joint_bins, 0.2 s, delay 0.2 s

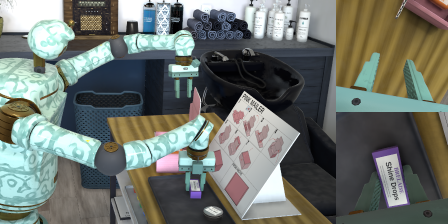R joints 91 25 -68 64 118 -116 -17, 643 -174 21, 0 16 -99, 100 3 1, 34. L joints 131 39 -108 68 -102 113 -81, 613 289 189, 4 -13 -99, -95 -33 1, 38. Torso joints 221. Base. Camera 525 -1578 741, 1 95 -32, 100 0 4

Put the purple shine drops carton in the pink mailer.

141 131 124 136 143 117 152 72 128 129 128 129 128 128 128 89 128 128 128 128
